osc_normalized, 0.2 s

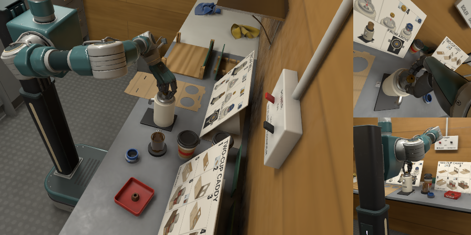R 488 78 190, -1 -1 -100, 93 -37 0, 36, tips 15 21 124, 24 72 125, 6 72 125, -10 40 66, -21 39 59. Base. Camera 690 -745 912, -12 68 -72, 96 25 8

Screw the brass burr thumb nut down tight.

[-0.005, -0.004, -0.005, 0.011, 0.009, 0.668, 0.24, 0.000, 0.000, 0.000, 0.000, 0.000, 0.000, 0.000, 0.000, 0.000, 0.000, 0.000, 0.000, 0.000, 0.000, 0.000, 0.000, 0.000, 0.000]
